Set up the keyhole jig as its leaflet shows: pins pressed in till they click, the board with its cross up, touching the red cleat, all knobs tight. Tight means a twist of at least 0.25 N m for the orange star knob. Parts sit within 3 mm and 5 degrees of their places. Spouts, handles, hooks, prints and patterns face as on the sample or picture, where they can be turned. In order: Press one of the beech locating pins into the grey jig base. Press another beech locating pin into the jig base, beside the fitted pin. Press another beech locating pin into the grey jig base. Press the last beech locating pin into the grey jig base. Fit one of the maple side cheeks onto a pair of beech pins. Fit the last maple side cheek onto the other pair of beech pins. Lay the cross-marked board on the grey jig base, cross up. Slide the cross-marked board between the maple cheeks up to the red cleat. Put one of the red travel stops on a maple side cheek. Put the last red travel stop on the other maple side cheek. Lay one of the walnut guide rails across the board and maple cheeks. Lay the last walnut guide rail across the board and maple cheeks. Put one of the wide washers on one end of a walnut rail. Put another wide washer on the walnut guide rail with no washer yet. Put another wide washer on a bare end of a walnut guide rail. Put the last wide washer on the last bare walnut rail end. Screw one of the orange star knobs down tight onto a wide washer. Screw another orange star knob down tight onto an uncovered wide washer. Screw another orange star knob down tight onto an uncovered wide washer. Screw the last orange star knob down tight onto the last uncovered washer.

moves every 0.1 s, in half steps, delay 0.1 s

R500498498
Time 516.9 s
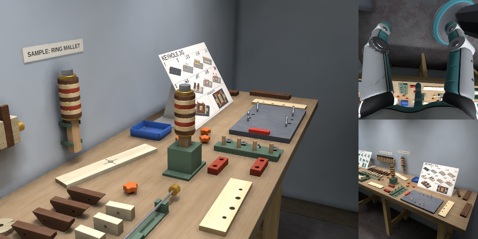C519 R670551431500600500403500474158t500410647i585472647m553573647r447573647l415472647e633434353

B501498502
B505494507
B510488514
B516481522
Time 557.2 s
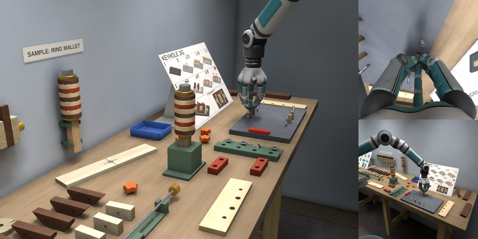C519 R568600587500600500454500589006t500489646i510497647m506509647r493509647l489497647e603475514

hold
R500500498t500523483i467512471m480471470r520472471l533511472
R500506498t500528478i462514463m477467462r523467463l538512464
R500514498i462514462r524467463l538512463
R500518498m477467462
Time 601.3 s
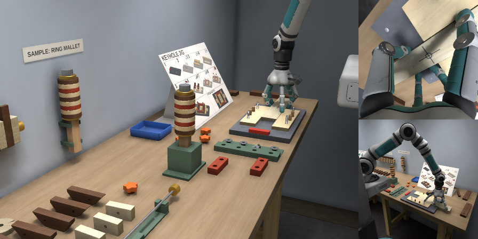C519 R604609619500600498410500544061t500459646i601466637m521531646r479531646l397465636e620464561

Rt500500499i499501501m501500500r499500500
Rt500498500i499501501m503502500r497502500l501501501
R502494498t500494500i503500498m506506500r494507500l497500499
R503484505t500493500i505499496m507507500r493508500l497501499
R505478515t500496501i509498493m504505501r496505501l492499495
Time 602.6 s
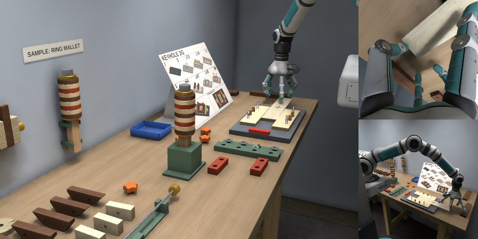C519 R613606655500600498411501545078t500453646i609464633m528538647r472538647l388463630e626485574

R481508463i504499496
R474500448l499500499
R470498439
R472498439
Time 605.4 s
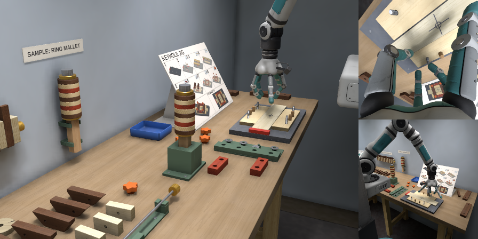C519 R585594599503600504408501540045t500471645i609465633m518525646r482525646l391465633e612449544

R446488383505494497500i504499496m501501501r499501501l496498496
R448488385503494496500i504499496l496499496
R448488385503494496500l496499496
R448490385504494499500l496499496
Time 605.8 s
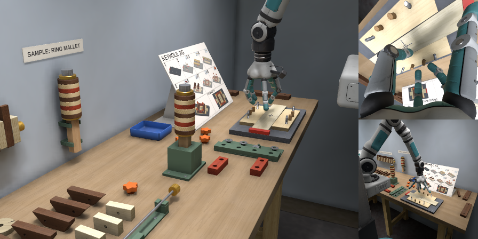C519 R574592575506599508407502536048t500468647i609465633m519526647r481526647l391464633e606443530

R446492385504494499500l496499496
R446494385503494496500
R448498385503494496500
R448502385503494496500
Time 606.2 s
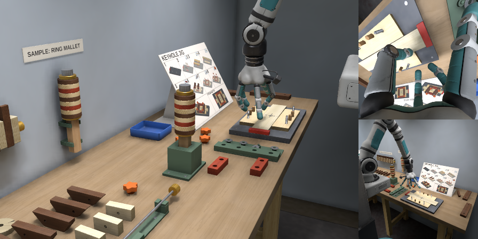C519 R562591550508599513405503532049t500468647i609465633m519526647r481526647l390465632e600440516

R448506385503494496500
R448508385503494496500
R445508387503494496500
R445508387503494496500
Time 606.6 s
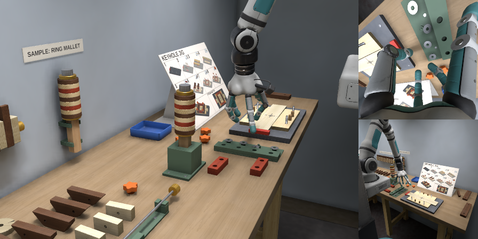C519 R550593525510598517404505528049t500468647i609465633m519526647r481526647l391465632e592442503

R446508385503494496500
R446506385503494496500
R447506389503494496500
R450508394
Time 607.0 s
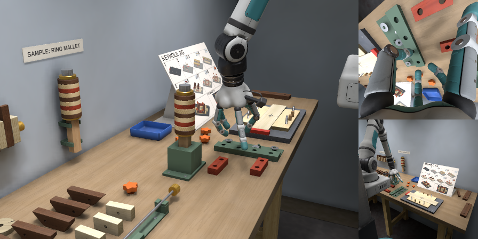C519 R539594501512597521403507524049t500468647i609465633m519526647r481526647l391465632e584446490

R459510412500496498500
R469512432500496498500
R483512462
R493512484
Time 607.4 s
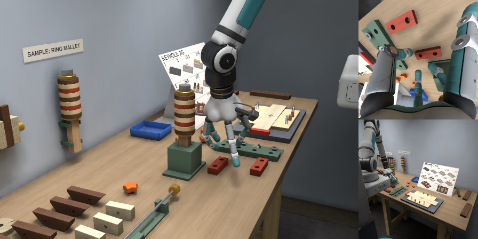C519 R532597486513597522403508521049t500468647i609465633m519526647r481526647l391465632e579451482

R500508498
R502504500500500500500
hold
R502500500
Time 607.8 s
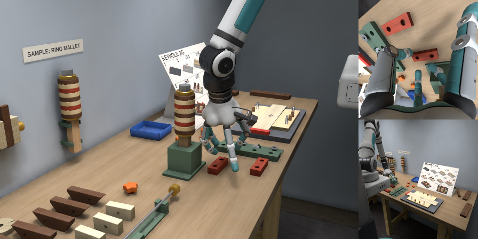C519 R531598485513597522403509521049t500468647i609465633m519526647r481526647l391465632e578452481

hold
hold
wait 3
R504498503
hold
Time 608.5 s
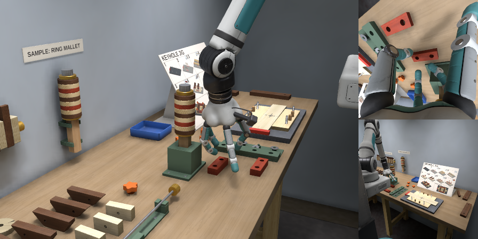C519 R531599485513597522403509521049t500468647i609465633m519526647r481526647l391465632e578453481

hold
hold
R502510502
R502524500500498500500
R504536501500496500500
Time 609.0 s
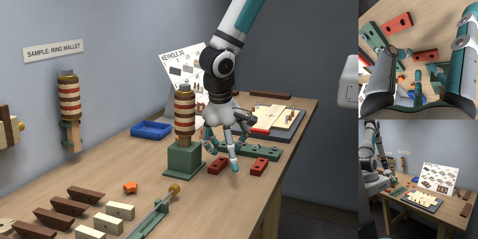C519 R531600486513597522403509521049t500468647i609465633m519526647r481526647l391465632e576454481

R504542501
R504532499500498500500
R505518495
R511506486
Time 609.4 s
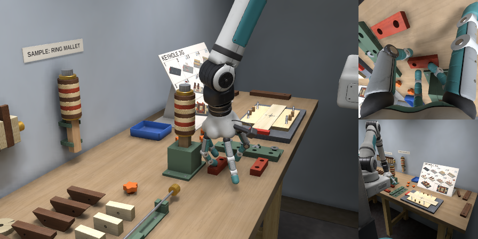C519 R531608485513597522402509519048t500468647i609465633m518526646r481526647l391465632e572458480

R519502477
R522500470
R523500466m503500501
R521500466
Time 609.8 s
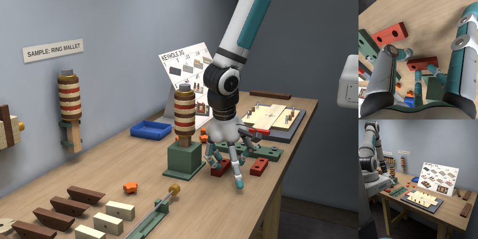C519 R535608480513597522402509519048t500468647i609465633m516526646r481526647l391465632e574458476

R523500466m504500502
R523498466m505500502
R523498468
R517494477m505500501
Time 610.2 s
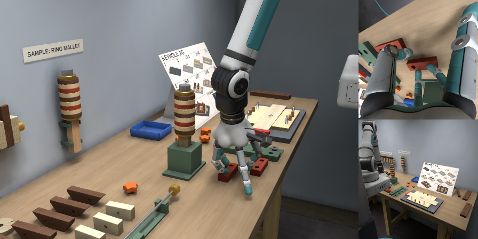C519 R539608473513597522402508519048t500468647i609465633m517525647r481526647l391465632e576457472

R513488486m505501501
R507474493
R504462499m499501500
R504464501
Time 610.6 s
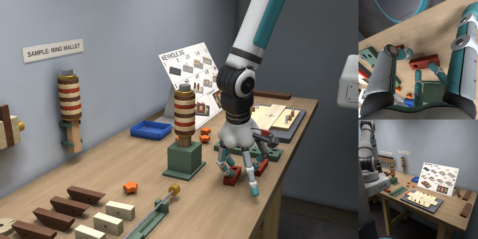C519 R540606470513597522402509519050t500468647i609465633m522526647r481526647l391465632e578455471

R502474500m497500499
R500486500
hold
hold
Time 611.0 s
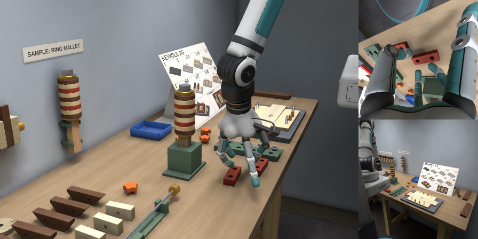C519 R540600470513597522402509519049t500468647i609465633m519526647r481526647l391465632e581452473

R504498501
R502496502498500502500
R497492505493508507500
R490488510485516513500
R483484515476522518500
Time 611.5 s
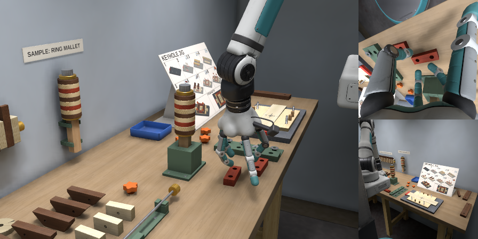C519 R539600470511598518403507523049t500468647i609465633m519526646r481526647l391465632e583450475

R480484516472524519500
R485492513478520516500
R492502509488512510500
R498504502
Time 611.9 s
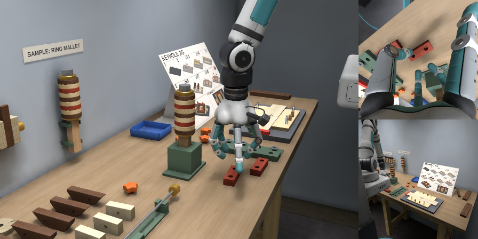C519 R535598473501600501407500537049t500468647i609465633m519526646r481526647l391465632e585447482

R502504500
hold
hold
hold
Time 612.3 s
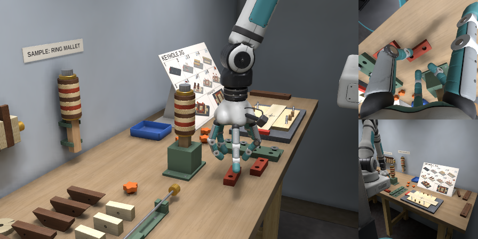C519 R535599473500600500407500538049t500468647i609465633m519526646r481526647l391465632e584447482

R502510500
R502524500
R502540500500498500500
R502548502
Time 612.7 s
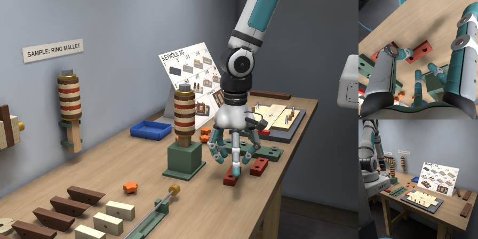C519 R535602472500600500407500537049t500468647i609465633m519526646r481526647l391465632e582449482

R504548503
R504538501
R504522501
R502510500
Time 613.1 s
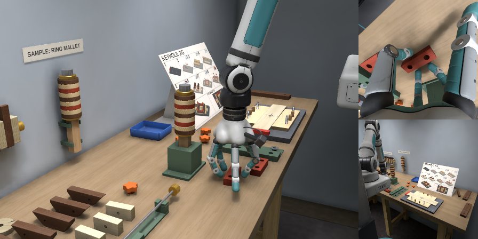C519 R535612473500600500407500537049t500468647i609465633m519526646r481526647l391465632e575456480

hold
hold
hold
R502500500t500504500m498497500r502497500
Rt500508500m496494500r504494500
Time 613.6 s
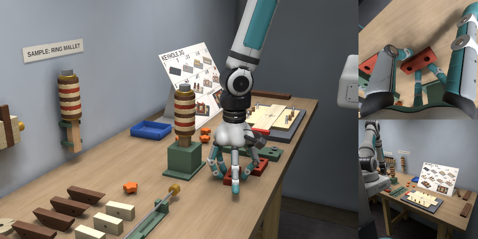C519 R535613473500600500407500537048t500468647i609465633m519526646r481526647l391465632e574456480

Rt500510500m495492500r506492500
Rt500511500m494491500r507491500
Rt500506500m497496500r503495500
Rt500505497m498497498r502496498l497499497
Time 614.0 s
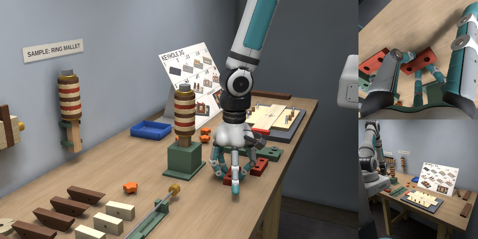C519 R535613473500600500407500537030t500478648i609465633m514519648r487519648l391465632e574456480

Rt500515491i501499499m493490493r507489493l499500499
Rt500523485i498500501m489483488r512483488l502501502
R503494505t500526483i496501504m488481487r513481486l505501504
R508486510i495502504m490481488r511480487l506501504
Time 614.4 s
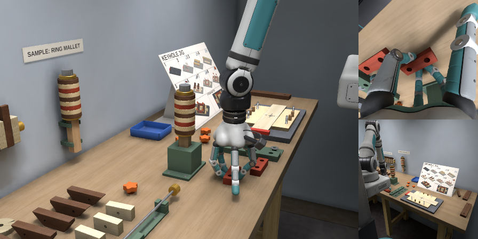C519 R535613473500600500407500537025t500479646i605466636m509518644r492518645l393466635e574456480

R516476530i496501503m494481490r506480489l505501504
R526468554t500526484i496501503m496481491r503480490l506502504
R537464581500502500500i496501503r502479490l506502504
R547464601500504500500i498501502m497480491l504501502
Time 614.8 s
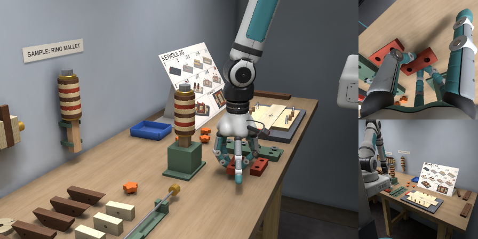C519 R540607484500600500407500537024t500479646i601467639m508518645r493518645l401468640e580450487

R551464612m498480490r502479490l504502502
R552464615500502500500t500526483m498479490l504502502
R552464615500502498500m499479490r501479490l505502503
R554466615502504498500l505502503
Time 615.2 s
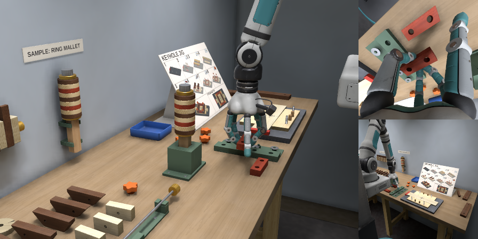C519 R550600508500600499408500539024t500479646i598468641m508517645r492517645l406470643e589443501

R556466615m500480490r500479490l504501502
R560470614
R568478610500502500500m501480491r499479491
R577486603500504500500
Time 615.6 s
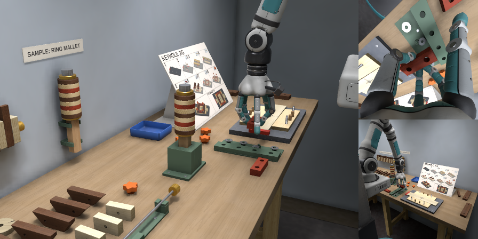C519 R563594532500600499409500541024t500478647i598468641m508517644r492517645l410471645e601439513

R586492599502504498500t500527482m502480491r498479490l501500500
R591496596
R593498594502502498500m503480492r497479491
R593498594
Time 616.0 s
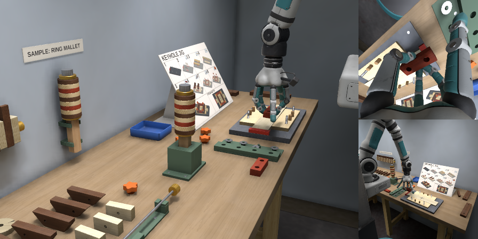C519 R581593552499600499409500542024t500478647i598468641m509516644r491516645l411471645e611438522

R593500594502504498500t500528482m504480492r496479492
R590500592
R576504577500502498500
R559506559500502498500
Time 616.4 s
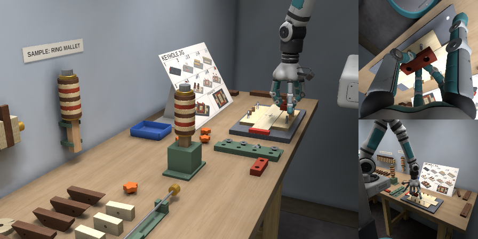C519 R598593570499600499410500544025t500478647i598468641m510516645r489516646l411471645e618439529

R536510536
R517514516m504480491r498479490
R505516505
R500514502
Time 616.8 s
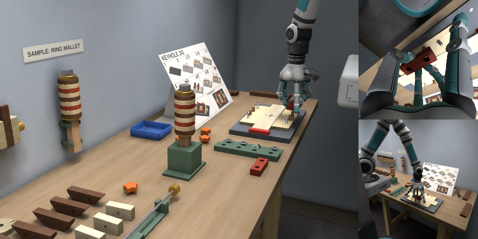C519 R604596576500600499411500545025t500478647i598468641m511516645r489516646l411471645e621441535

R500510500
R500506498
Rt500529481m503480492r497479491
hold
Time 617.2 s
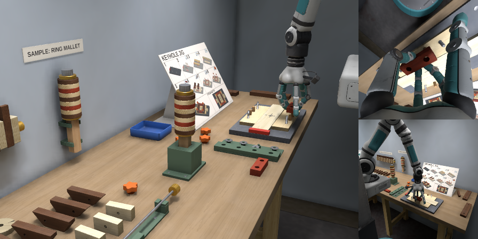C519 R604598576500600499411501545026t500478647i598468641m512516645r489516646l411471645e620442538

hold
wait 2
R500500498
hold
hold
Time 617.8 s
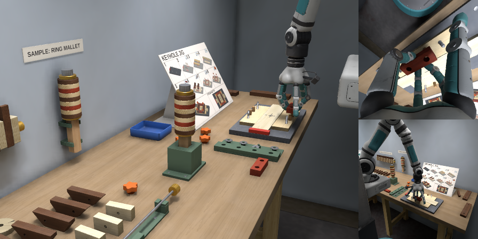C519 R604598576500600499411501545027t500478647i598468641m514516646r488516646l411471645e620443538

hold
R500502498
R500508500502500498500
R500514500
R500520498
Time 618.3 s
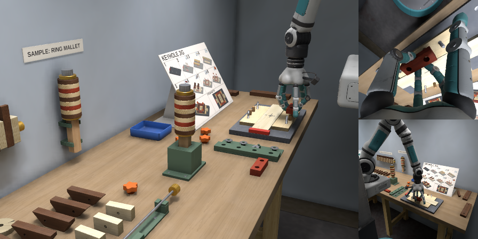C519 R604599576501600500411501545027t500478647i598468641m514516646r488516646l411471645e619444539

R500524498
R502526500
R502520500
R502512498
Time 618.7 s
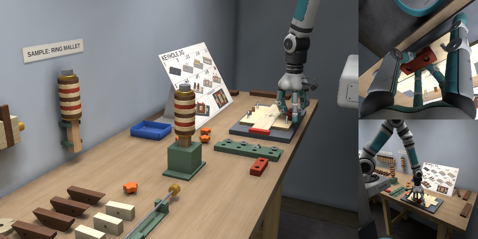C519 R604604576501600500411501545027t500478647i598468641m514516646r488516646l411471645e617446542

R500506498
hold
hold
R500500500t500516492i501500499m498492496r500490496
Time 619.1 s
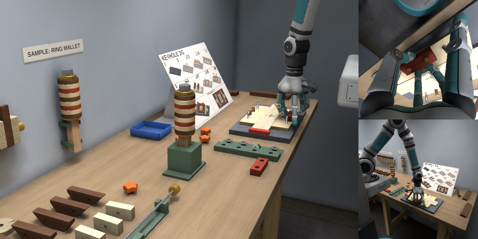C519 R604606576501600500411501545027t500478647i598468642m513517646r488516646l411471645e617448544

Rt500499500i501500500m500499500r500499500
Rm501500500r499500500
R502500498m501500500r499500500
Rt500500499m502500500r499501500
R502498498i499500501m502501500r498501500
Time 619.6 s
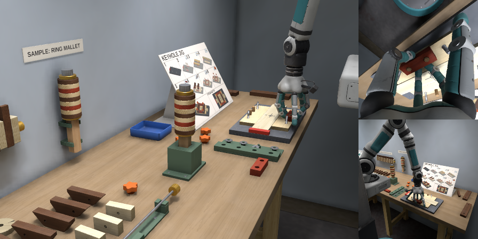C519 R604606576501600500411501545031t500475647i598468641m514518646r487518646l411471645e617448544

Rt500496500i500500501m504504500r496504500l498500499
R500494500t500492500i507497495m506508500r493508500l488496494
R500486500i510496492m504507500r495507500l487496492
R501474496t500496500i508497494l487496492
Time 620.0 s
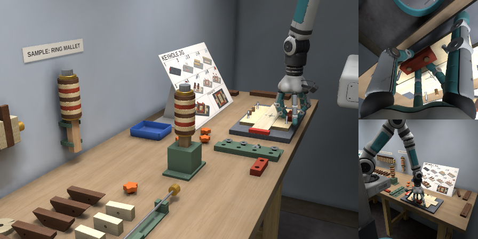C519 R604605576501600500411501545046t500468647i603466638m519524646r482524646l402468641e617447543

R493460484i505498495l488496491
R484452470t500501500i506498495l490497492
R466460444i504499497l493498494
R449474418i507498494
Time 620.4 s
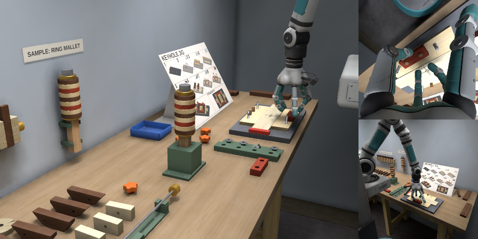C519 R600596570501600501411501545049t500468647i609464633m519526646r481526646l390464631e618440533

R437490399i504499496
R432500390
R431504388i502500498
R429504388i502499498
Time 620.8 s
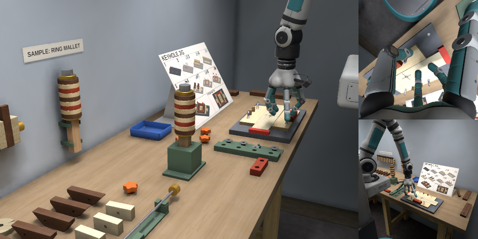C519 R586595547502600501411501545049t500468647i610464632m519526646r481526646l388464630e610437521

R429504388
R429504388497500504500i503499497
R429504388
R429504388
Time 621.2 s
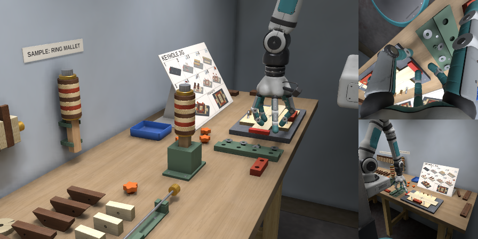C519 R570596523501600501411500545049t500468647i611464631m519526646r481526646l388464630e601438509

R431504388
R432504390
R443506407
R456508428
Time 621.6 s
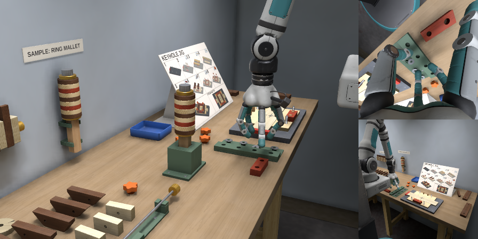C519 R556597501501600501411500545049t500468647i611464631m519526646r481526646l388464630e594440497

R472512458
R486512481
R497510493
R500506498
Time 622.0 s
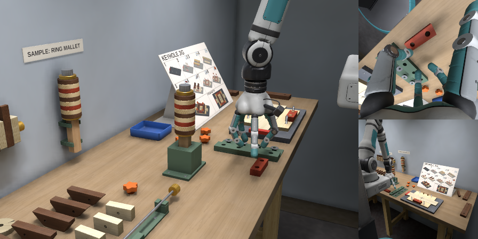C519 R552600495501600500411500545049t500468647i611464631m519526646r481526646l388464630e589442494

R502502500
hold
hold
hold
hold
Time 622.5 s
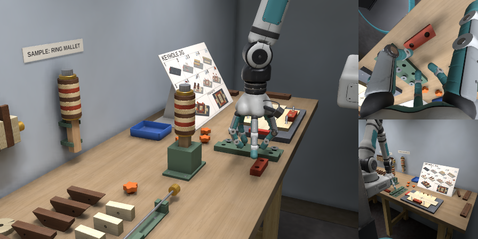C519 R552600495500600500411500545049t500468647i611464631m519526646r481526646l388464630e589443494

R504498503
hold
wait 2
R504510501
R502524498
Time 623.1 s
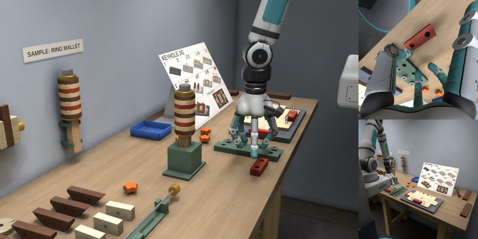C519 R552600495500600500411500545049t500468647i611464631m519526646r481526646l388464630e588443494

R500538498
R500542498
R501532496
R501518494
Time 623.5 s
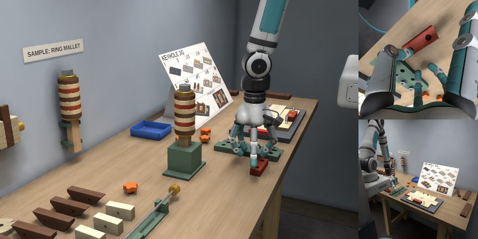C519 R552609494501600500411501545049t500468647i611464631m519526646r481526646l388464630e581449494

R499506484
R499500475
R499500475t500499500
R500498480
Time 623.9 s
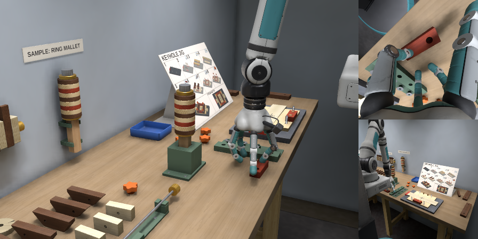C519 R551610490500600500411500545048t500469646i611464631m519526646r481526646l388464630e580450491

R502492490t500498500
R503482495500502502500
R507462487500508502500
R511446476500514500500
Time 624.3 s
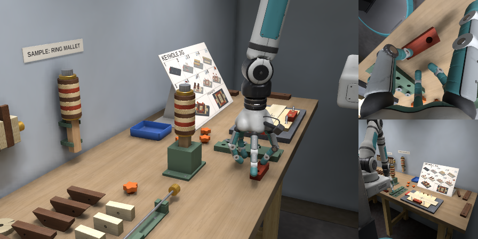C519 R551609488500600500411500545049t500467646i611464631m519526646r481526646l388464630e581449490

R517446469500520500500t500501500
R515458468498520500500
R511480478498514500500
R506498489500508500500
